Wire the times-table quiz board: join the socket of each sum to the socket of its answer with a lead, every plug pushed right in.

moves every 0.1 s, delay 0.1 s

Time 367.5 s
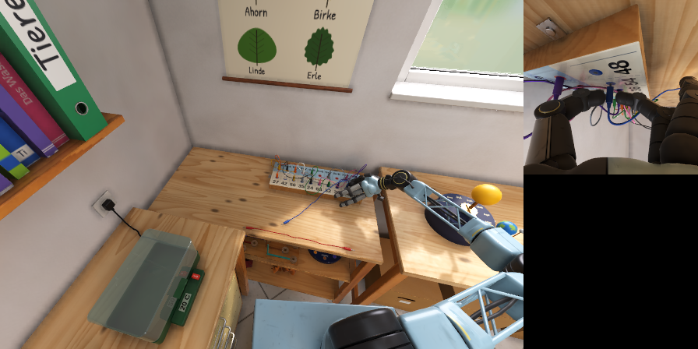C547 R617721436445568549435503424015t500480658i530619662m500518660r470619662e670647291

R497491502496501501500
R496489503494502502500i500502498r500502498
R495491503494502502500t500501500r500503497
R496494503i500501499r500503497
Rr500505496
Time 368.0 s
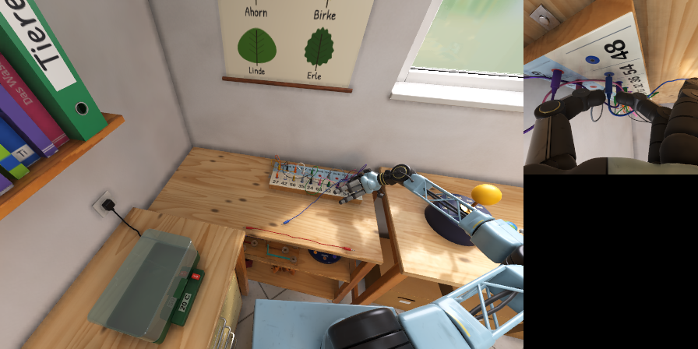C547 R615717437445571545433495426015t500480658i530621660m500518660r470620661e670642294

Ri500505496r500503497
Rr500505496
Rt500502500i500501499m500498500
Rt500505500m500495500
Rm500495500
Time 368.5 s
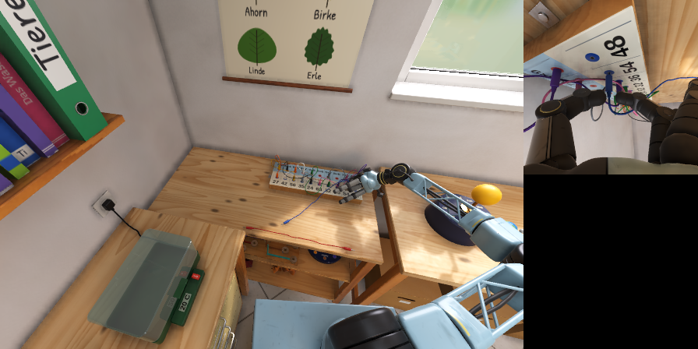C547 R615717437445571545433495426013t500481658i530625657m500517660r470622659e670642295

Rt500505500m500495500
Rt500499500m500495500
Rm500494499
Rt500505496i500498502m500491495r500500499
Rt500512493i500494505m500484489r500497503
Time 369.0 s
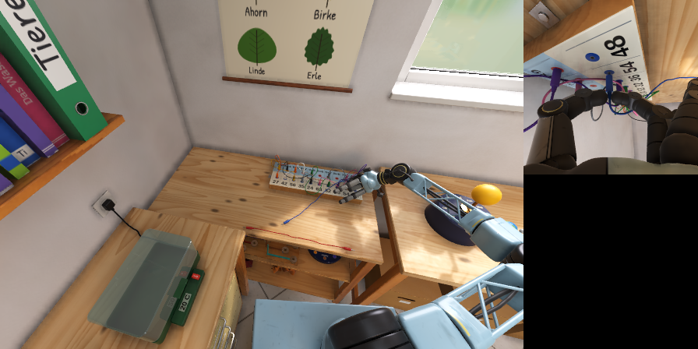C547 R615716437445571545433495426005t500483659i530624657m500510661r470623659e670642295

R500501500t500517490i500493506m500478484r500494505
R499503500i500492506r500493506
R499506500t500517490i500492506r500492506
R498509500i500492506m500477484r500493505
R498510501t500516490i500492505r500496503
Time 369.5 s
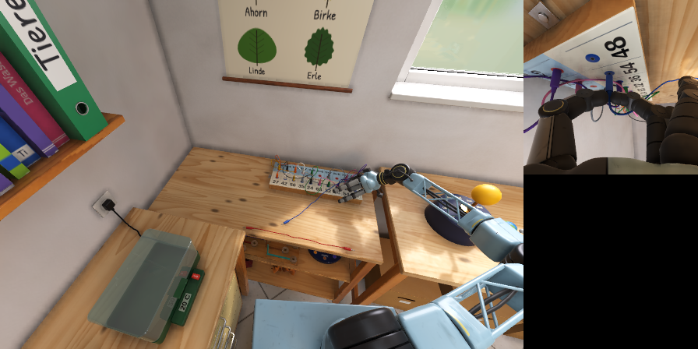C547 R614717438445570545433495425000t500486658i530614666m500508659r470611668e670642295

R500510499t500515492i500492505m500480487
R500512499i500492505r500500499
R500513499i500492505
R499514499t500514493i500494503r500499500
Ri500497501r500493504
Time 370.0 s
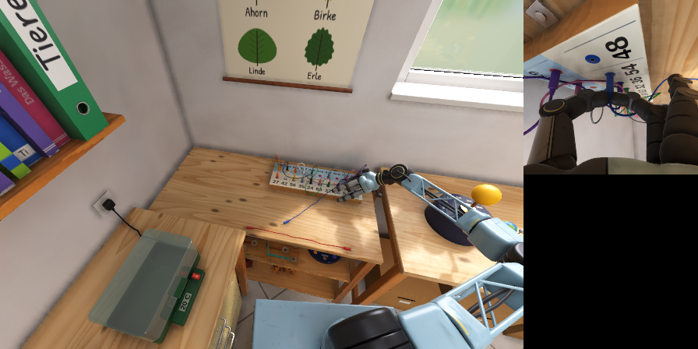C547 R614718439445570545433496426000t500487656i530601674m500508657r470607670e670643296

hold
R500509498i500497501r500493504
R500509498499500501500
Ri500496502
R500506499t500511495i500502499m500484491r500503498
R499501500t500502499i500515491m500496498r500514492
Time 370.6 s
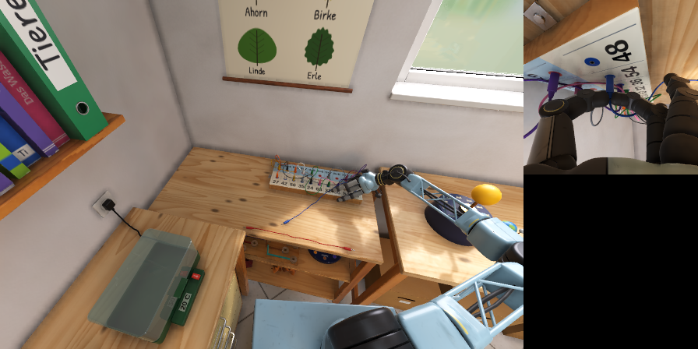C547 R614719439445571545433496426000t500487656i530596676m500508657r470599675e669643296

R499499500t500494501i500524485m500508502r500520487
R499499500t500492502i500520487m500511503r500519486
R504495496t500492501i500513491m500511502
R511490491t500496501i500508494m500506501r500509492
R519482488504500497500m500501500r500505496
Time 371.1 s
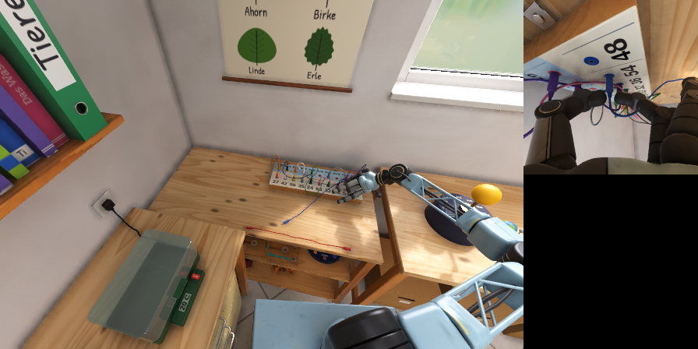C547 R614718438445571544433495426015t500480658i530620661m500518660r470618663e669643295

R522475487509500492500r500505496
R522469489515500487500
R520466492520500483500r500502498
R516459495519500483500i500502498r500502498
R511450497514500487500
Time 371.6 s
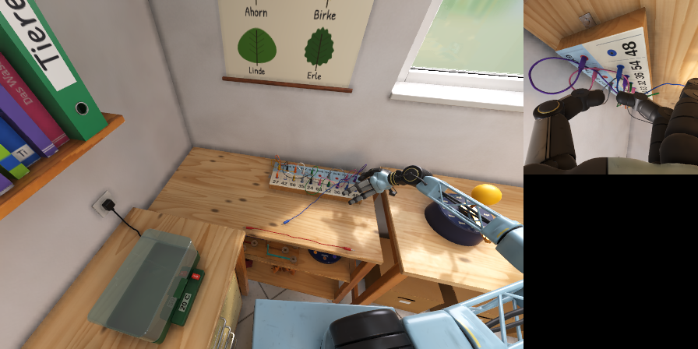C547 R625705433457569558435521427018t500478658i530623658m500519660r470623659e674632281

R491460492507496493500r500503497
R465482483500491497500
R449497478496487497500
R446499478493484496500
R447499479491482495500
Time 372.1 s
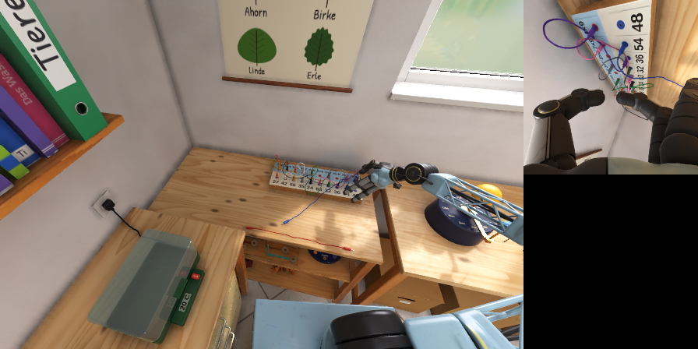C547 R616690426461568561447538424018t500478658i530623659m500519660r470622659e674617275

R449500480490480495500
R448499480490479494500
R449499480489479494500
R450500481489479494500
R450500481489478494500
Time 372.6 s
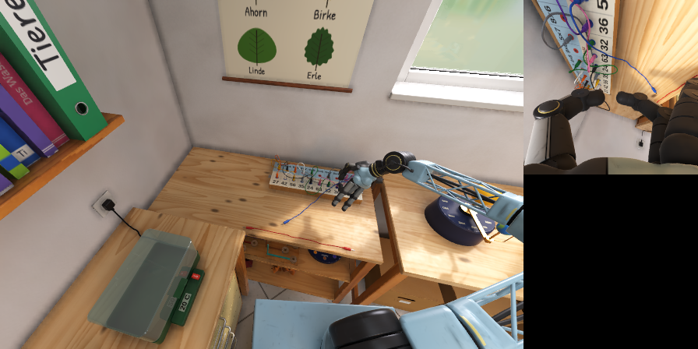C547 R589689415452581534480528406017t500478658i530623659m500519660r470622659e670611289

R450500481488478494500
R450501481488478495500
R449504482488478496500e476503551
R449506481488478497500
R449509481488479499500
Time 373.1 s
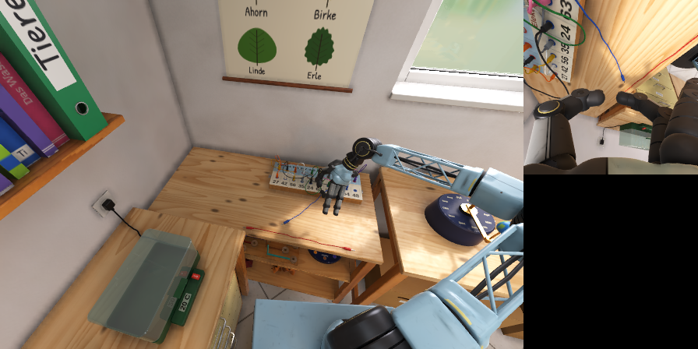C547 R564690405454589500519509402017t500478658i530623659m500519660r470622659e660607311

R449512481488481500500
R451519481487483503500
R454526482486485505500
R465534486486491508500
R479539491487497510500
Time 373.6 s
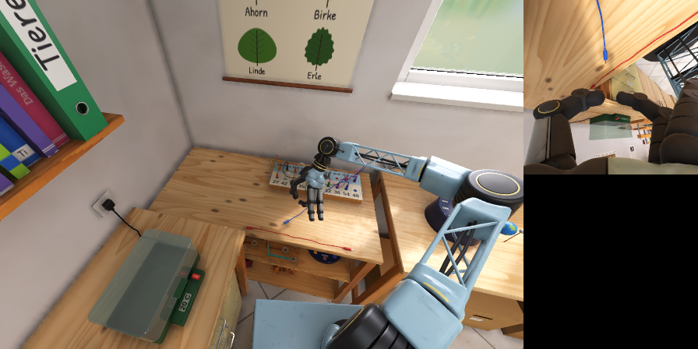C547 R538699394458584466550490414017t500478658i530623659m500519660r470622659e646617336

R491536495489502510500
R497527499492504508500e501541499
R500516500496503504500
hold
hold
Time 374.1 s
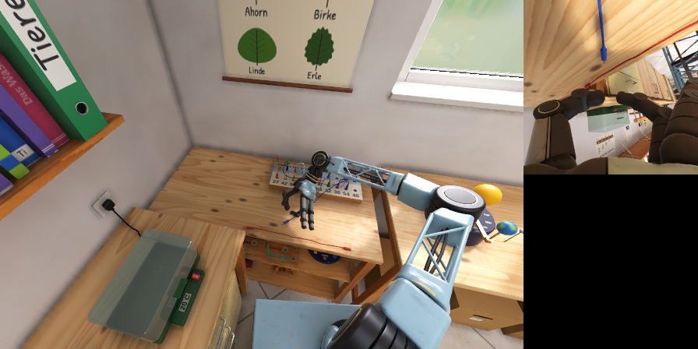C547 R532714391446570453552483416017t500478658i530623659m500519660r470622659e644638340

R500499500500500500500
hold
hold
hold
R500508501
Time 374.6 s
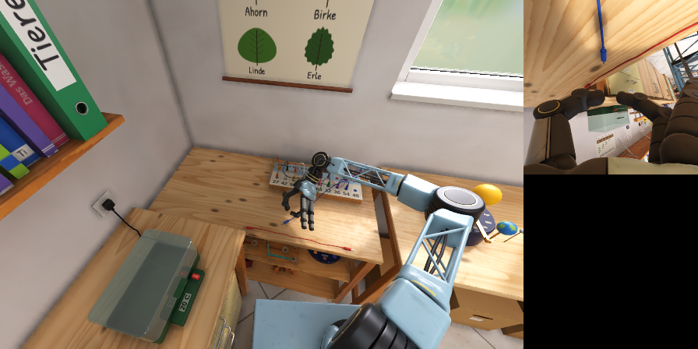C547 R532714391446570453552483416017t500478658i530623659m500519660r470622659e644638340

R501516501
R501526502501500501500
R501532502
R499534500
R498531499
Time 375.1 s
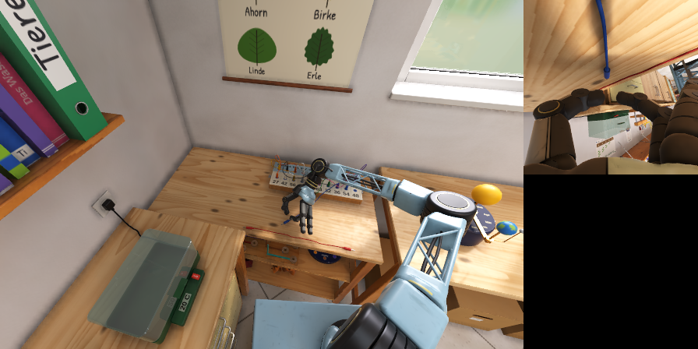C547 R532725392446569453552484416017t500478658i530623659m500519660r470622659e643644340

R497524497
R498515498
R498507498
hold
hold
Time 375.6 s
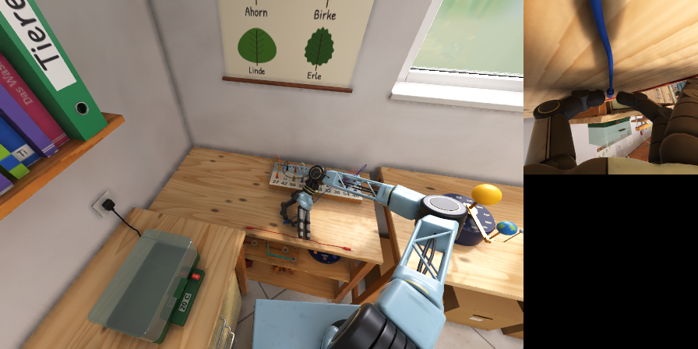C547 R531734392445570453552484416017t500479657i530623659m500519660r470622659e641650341

R500500499t500503500i500502498m500497500r500502498
R500499499t500504501m500495500
Rt500504500m500495500
R500499500t500504500m500495500r500503497
Rt500504500m500495500
R500500500t500504500m500495500
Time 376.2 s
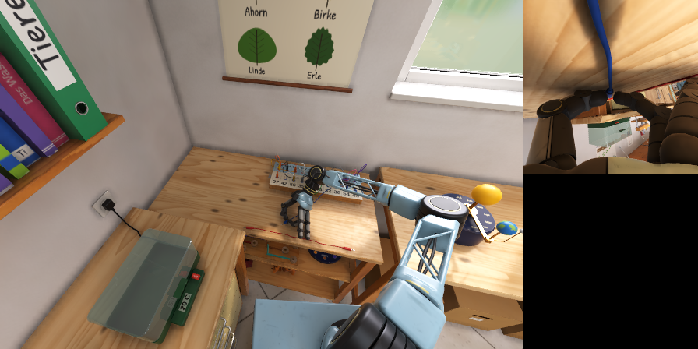C547 R531734391446570453552484416008t500483658i530622660m500514660r470621660e641649341

Rt500499500m500499500
R500501500t500504496i500501499m500491494r500502498
Rt500509493i500497502m500483488r500499501
Rt500514491i500494505m500477484r500495504
Rt500515491i500493506r500493505
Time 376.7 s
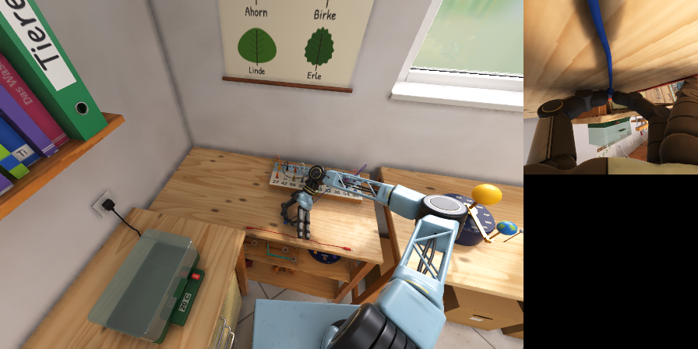C547 R531734391446570453552484416005t500484658i530620661m500512660r470619662e641649341

Ri500493505r500492506
Ri500492506m500476485r500492505
Rr500492505
R499500500
R499492500t500516490i500493505m500476484r500494504
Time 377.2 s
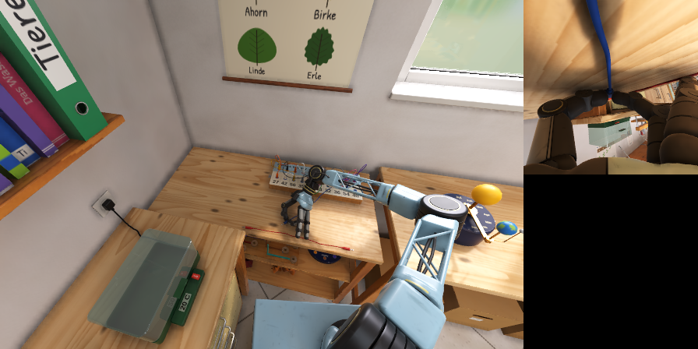C547 R531734392446570453552483416005t500484658i530616665m500511661r470607670e641649341

R499483500502500500500
R500473501504496495500
R500466502506492488500i500498501r500499500e490459514
R500463505508489483500e483452520
R503464508509489479500i500497502e476444522
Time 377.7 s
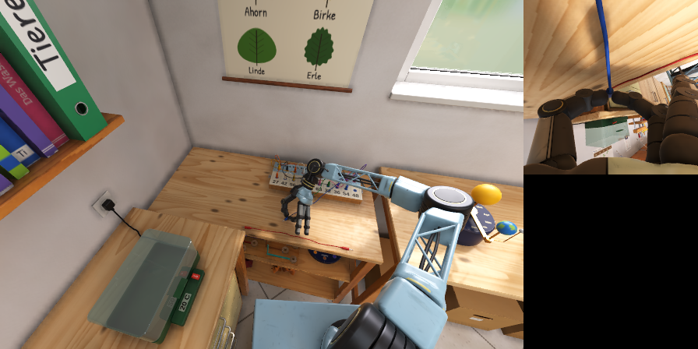C547 R531725392454576454555483418004t500484659i530608670m500511661r470601674e640639344

R508466513510490477500i500496502r500498501
R511466519511492475500r500496502
R516469524511496474500
R520474528511500475500i500496502
R524481532511502476500
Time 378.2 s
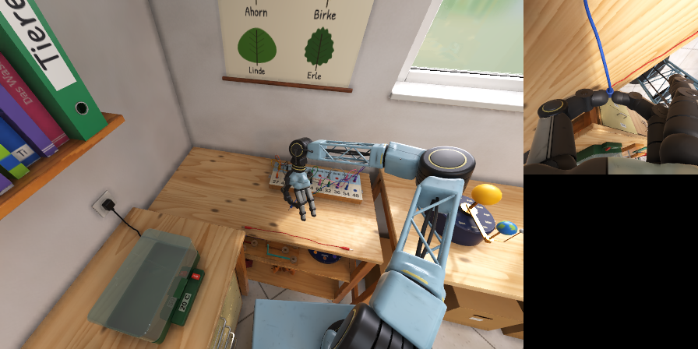C547 R537707400496594465558474423004t500484659i530603672m500511661r470598675e625608354

R526486535511504476500i500495502r500498500e466467511
R527490537511506477500e468476511
R528494538512508478500i500497501r500498501e469482511
R529497538512509479500i500497501m500475483
R529500539512509480500
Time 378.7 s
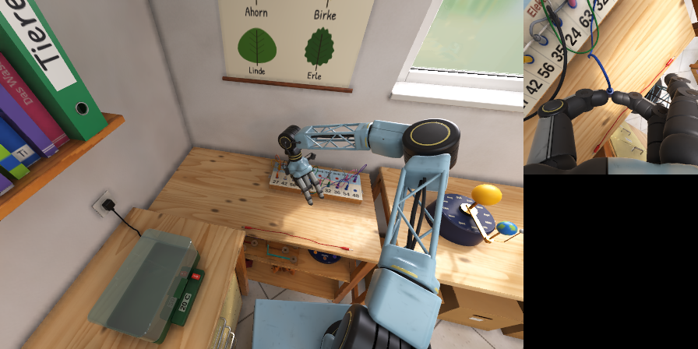C547 R552700418532593481538469413004t500484659i530597675m500511661r470596676e609592359

R530501540512509480500
R530503540513510481500
R530505540513510482500
R530507541513510483500e473519517
R530510542512511484500
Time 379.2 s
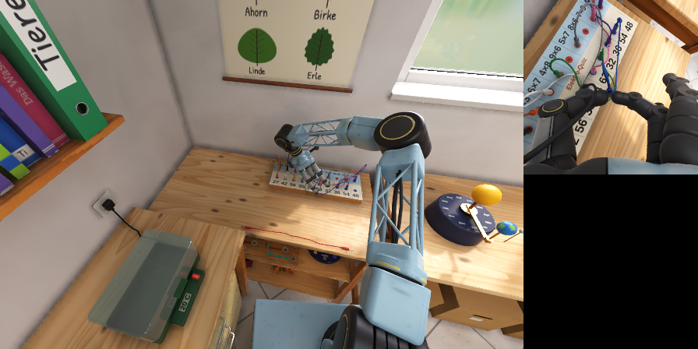C547 R568701439558581490513479403004t500484659i530595676m500511661r470595677e594592366

R530515542512511485500
R526520539512510487500
R520526533510509490500
R514527524507506493500
R508524515504502496500
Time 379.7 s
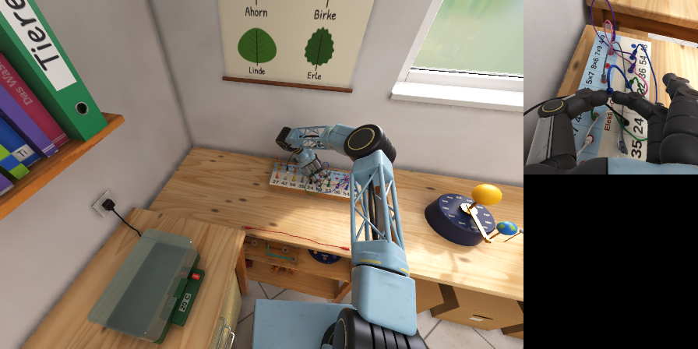C547 R582709459574567491490497401004t500484659i530595676m500511661r470595677e580609375

R503516507503500498500
hold
hold
R500500500500500500500
hold
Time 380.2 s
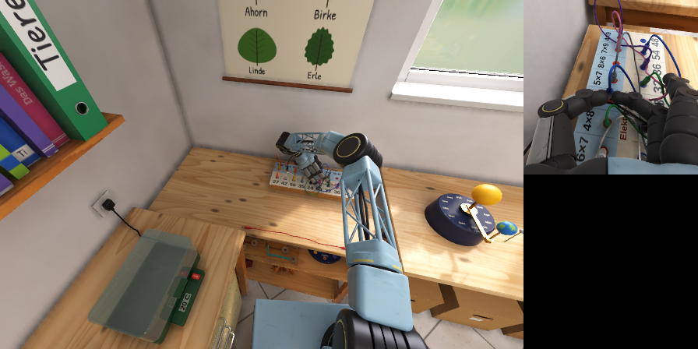C547 R584716463576565491488502401004t500484659i530595676m500511661r470595677e577616377

hold
hold
Ri500512494r500514492
Ri500514492
Ri500514492r500514492
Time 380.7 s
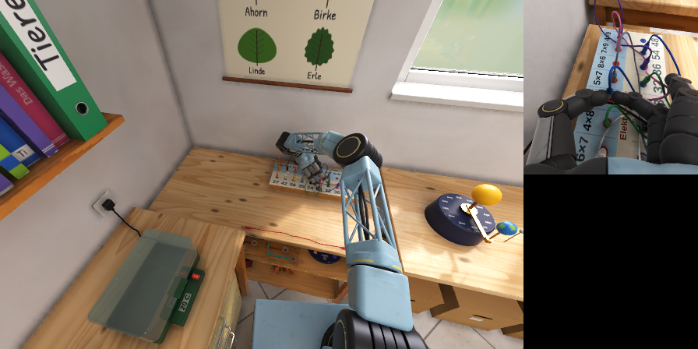C547 R584716463576565491487501401004t500484659i530602673m500511661r470602673e577616377

Ri500513491r500513491
Ri500513491r500513491
Ri500511492r500512490
Ri500508494r500509492
Ri500506495
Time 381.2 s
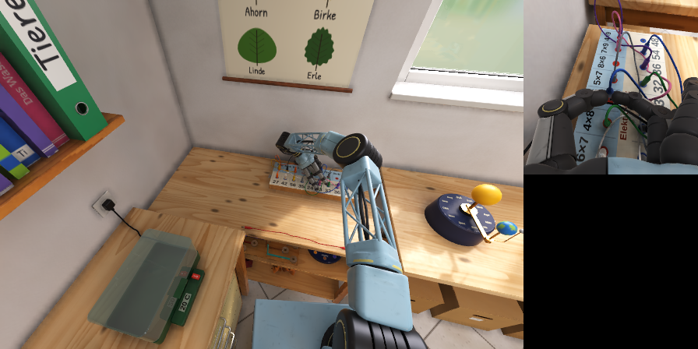C547 R584716463576565491487501401004t500484659i530622660m500511661r470622660e577616377

hold
hold
R500500500500500501500
R500501500498499502500
R500501500497499503500
R500501500497499504500
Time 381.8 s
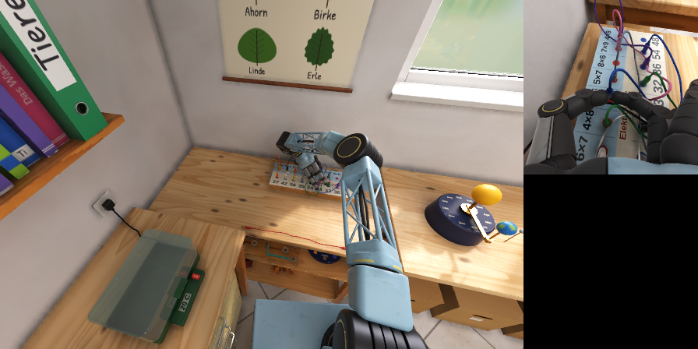C547 R584716463575566491488499401004t500484659i530626656m500511661r470621660e577616377

R500501500498499504500
R500501500498498504500
R500502500498499503500
R500503500
R500504499
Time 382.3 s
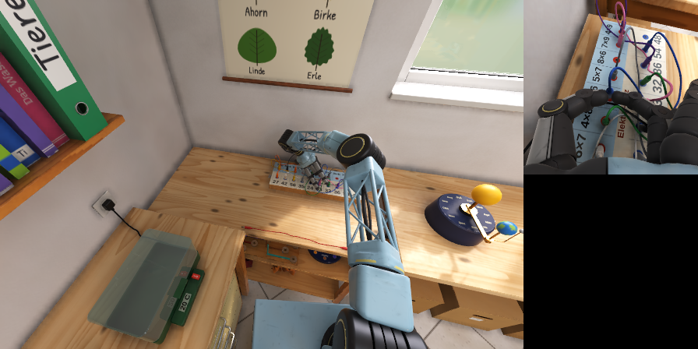C547 R584717463571570489490495401004t500484659i530626656m500511661r470621660e579616377

R500503499
R500503500
R500503500
R500503500
R500502499
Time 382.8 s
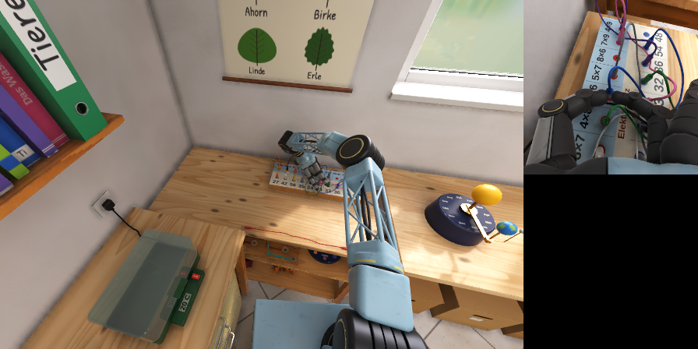C547 R584719463571570489490495401004t500484659i530626656m500511661r470621660e579618377

R500502499
R500502499
R500502499
R500502498
R500503498
